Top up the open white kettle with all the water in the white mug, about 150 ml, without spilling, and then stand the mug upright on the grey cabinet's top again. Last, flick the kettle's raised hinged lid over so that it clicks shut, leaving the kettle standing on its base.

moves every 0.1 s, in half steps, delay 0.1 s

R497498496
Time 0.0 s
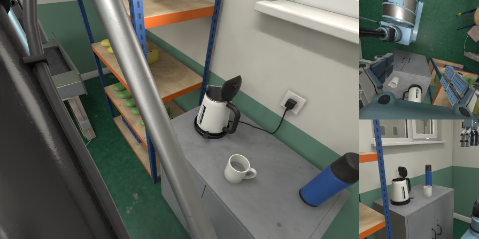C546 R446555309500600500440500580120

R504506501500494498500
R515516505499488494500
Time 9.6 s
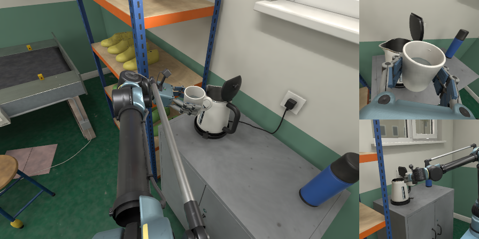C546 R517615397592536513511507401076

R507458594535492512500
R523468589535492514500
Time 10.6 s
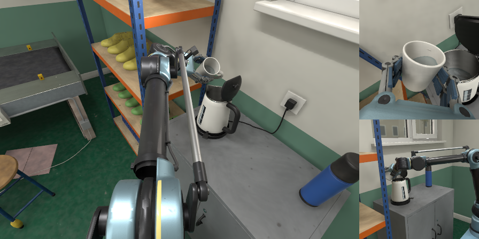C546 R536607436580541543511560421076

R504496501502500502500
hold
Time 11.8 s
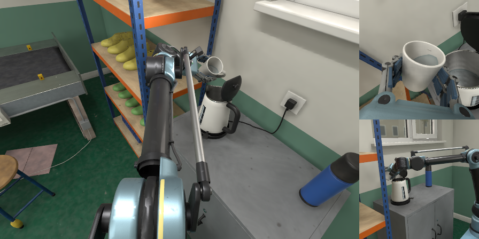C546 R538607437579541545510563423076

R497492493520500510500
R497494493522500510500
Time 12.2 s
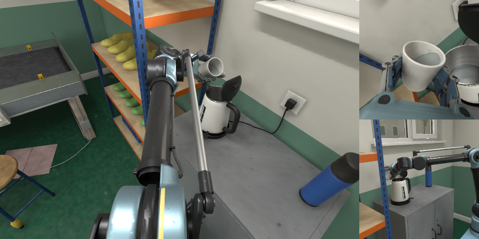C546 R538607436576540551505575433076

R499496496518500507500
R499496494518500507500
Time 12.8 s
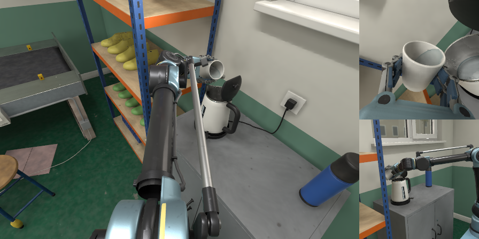C546 R538606435573537558497586449076

R497498494518500507500
R499498492518500509500
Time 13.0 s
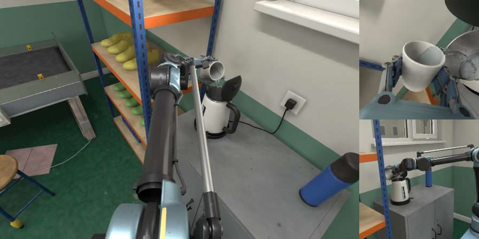C546 R538607435572535560494589454076

R500496492518500509500
R500496492518500509500
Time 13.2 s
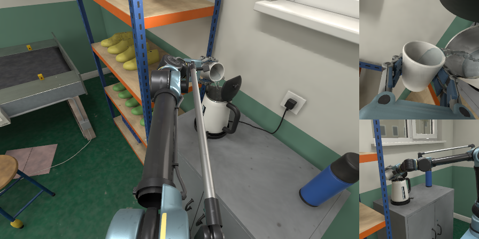C546 R538607435570534562491591460076

R500496492518500507500
R500494492518500507500
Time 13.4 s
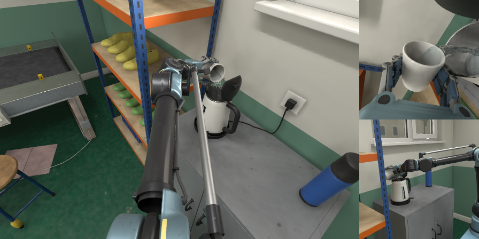C546 R539607434569532565488593466076

R499492492518500509500
R500492492518500509500
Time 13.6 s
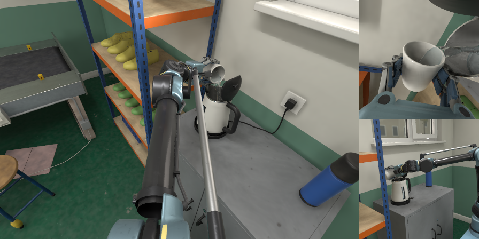C546 R539607433568530567485595473076

R500494492518500509500
R500494490520500508500
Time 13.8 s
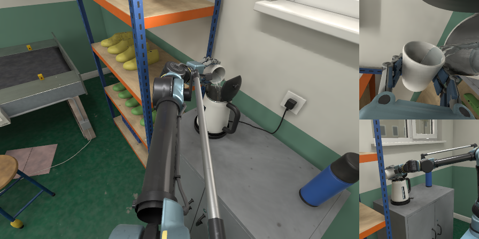C546 R540606433567528568482596479076

R500494490520500508500
R502494489520500508500
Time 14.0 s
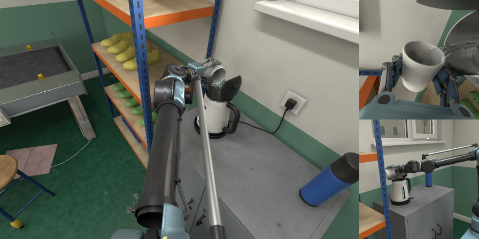C546 R540606432566525570478597486076

R502494489520500510500
R502494487520500510500
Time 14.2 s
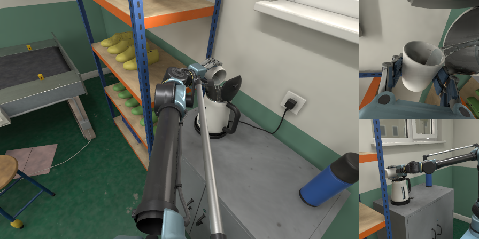C546 R540606431566522572475597493076

R502496487520500510500
R502496489522500508500
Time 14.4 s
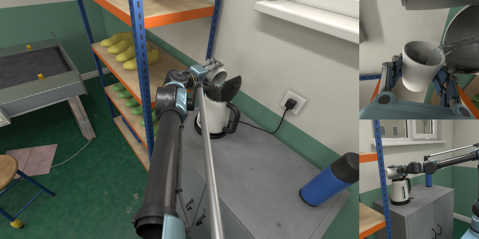C546 R541605430565520574471596500076

R502496489520500508500
R500496492514500508500
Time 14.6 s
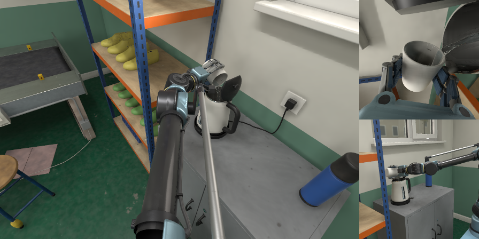C546 R542605429564516575468594508076

hold
R497496496502500500500
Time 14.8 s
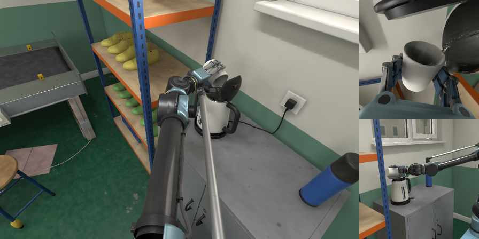C546 R542605428564514576465593512076

hold
hold
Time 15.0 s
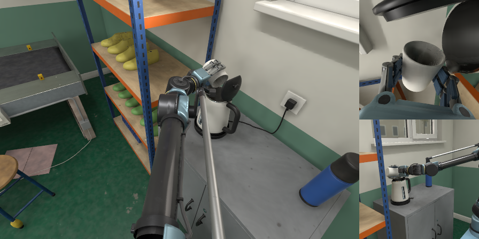C546 R542605428564514576465593512076

hold
hold
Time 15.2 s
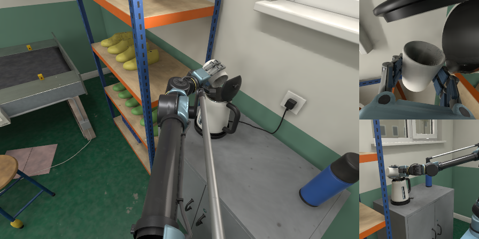C546 R542605428564514576465593512076

hold
hold
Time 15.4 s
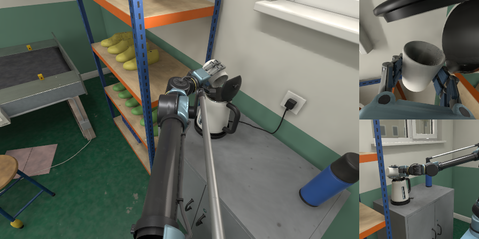C546 R542605428564514576465593512076

hold
hold
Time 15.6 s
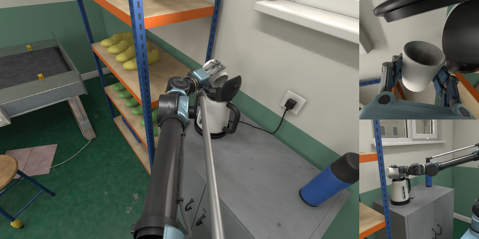C546 R542605428564514576465593512076

hold
R492494500493500497500
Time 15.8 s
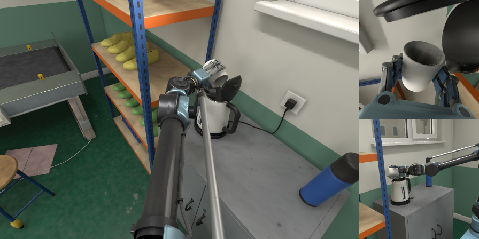C546 R542605428564514576465593512076

R483492497483502495500
R469488485474502491500
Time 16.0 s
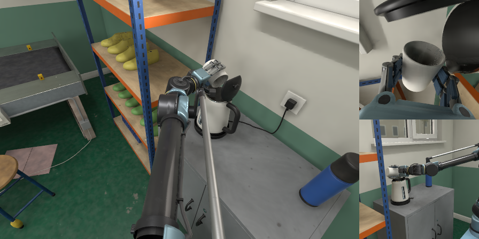C546 R541605428564516575466594509076

R454484472469502487500
R445482457465504486500
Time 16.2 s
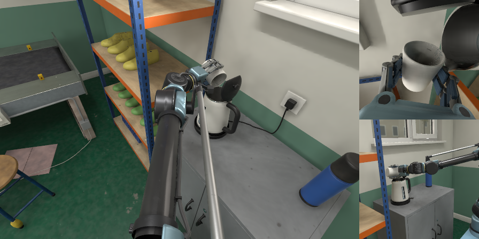C546 R538604426565521573470595499076

R439484448465504486500
R438490440465504486500
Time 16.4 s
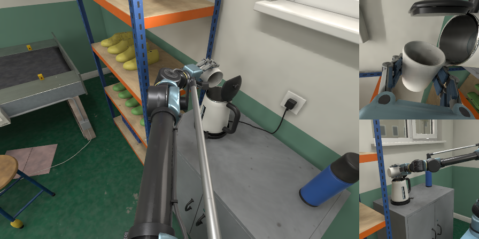C546 R532602421568527569475596486076

R441496436465504486500
R449504432463504489500
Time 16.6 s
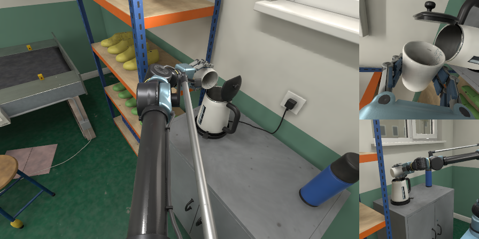C546 R526602415570532564480595474076

R458512430463504489500
R473522430463504487500
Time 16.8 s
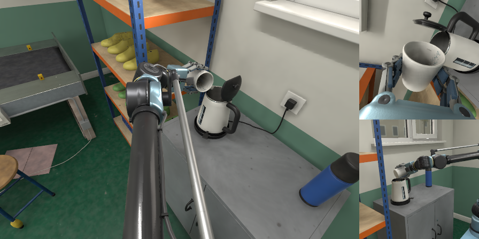C546 R521603407572537558483591462076

R485530430463504487500
R499538429463504489500
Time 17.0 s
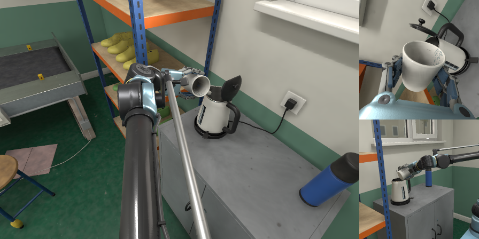C546 R519605400575541552488586450076

R511546431463504489500
R526554432465504486500
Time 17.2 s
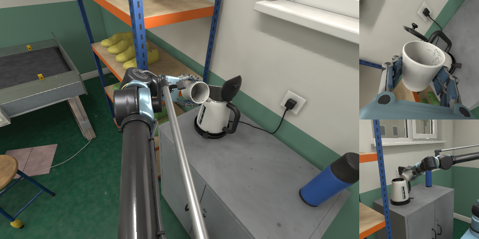C546 R519610393577544546491579439076

R536558432465504486500
R548562432463506487500
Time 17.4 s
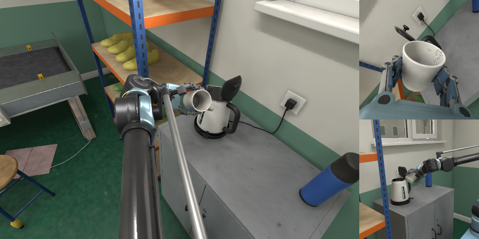C546 R523616386580545539495571430076

R557566432463506489500
R563566435465504488500
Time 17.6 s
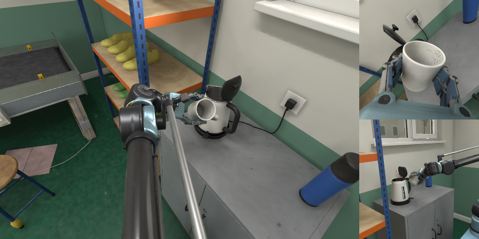C546 R528623379583546532497561421076

R567564435467504488500
R567562435467504488500
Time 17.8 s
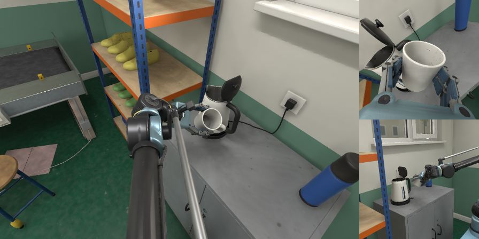C546 R535630372585546526498551414076

R567562437467504488500
R567562437465504488500
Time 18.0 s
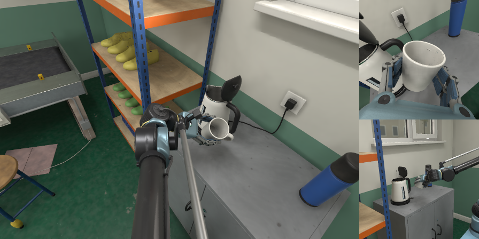C546 R543637366587545519500540408076

R567560435465506488500
R563558435465506486500
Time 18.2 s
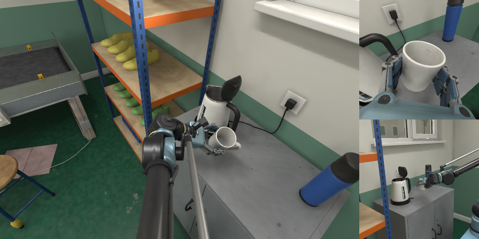C546 R550644360590543513500528404076

R558556440465504486500
R547556448467504488500
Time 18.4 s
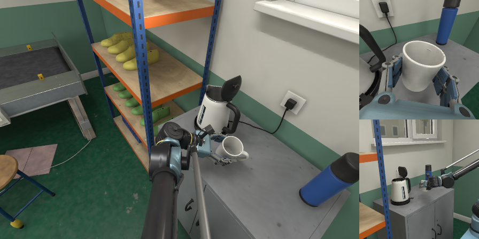C546 R557651353592539506500516401076

R537552457474504491500
R521544472485504495500
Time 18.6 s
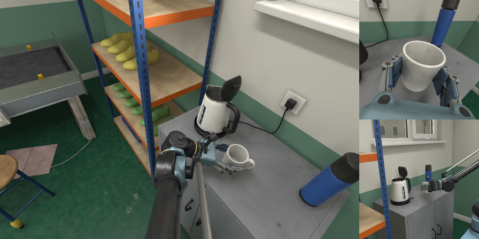C546 R562657348593535501499504400076

R509534484
R501526494
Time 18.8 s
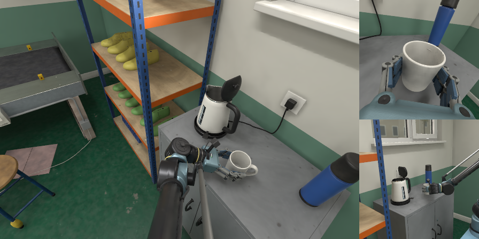C546 R564661346594534498498500400076

R500522498500500500530
R498512498
